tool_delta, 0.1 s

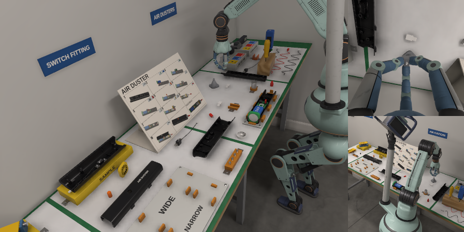R 200 579 1312, 0 100 2, -74 2 -67, 8, tips 0 -12 146, 12 7 146, -9 5 146. Base. Camera 1498, -7 55 83, 99 12 0

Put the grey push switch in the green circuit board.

R543503499500500469492t500512494i484489490m514492492 B500500500
